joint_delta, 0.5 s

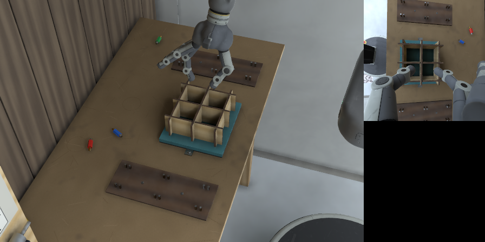R joints 46 52 36 109 -18 35 -26, 568 -45 1041, 7 39 -92, 99 5 10, 46, tips 0 -35 176, 30 124 158, 0 34 178, -30 124 157. Torso joints 995. Base. Camera 130 965 2083, 30 -59 -74, -91 -42 -3

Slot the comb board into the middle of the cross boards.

R508484511502501523495514t500492500i500501499m500507500r500500500 B500500500
